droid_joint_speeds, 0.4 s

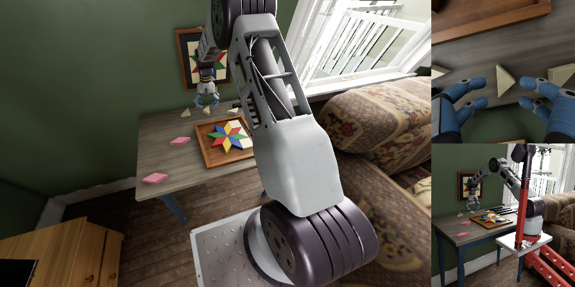R joints -1 52 73 0 54 -78, 992 7 47, 0 0 -100, 20 98 0, 52, tips 19 -34 133, 18 34 133, -18 34 133, -18 -34 133. Torso joints 354. Camera 305 167 541, 62 -19 -76, -29 -96 0

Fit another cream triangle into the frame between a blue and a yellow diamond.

[0.00, 0.02, 0.00, 0.00, -0.02, 0.00, 0.66, 0.000, 0.013, -0.004, 0.000, -0.013, -0.005, 0.000, -0.013, -0.005, 0.000, 0.013, -0.004, 0.000]
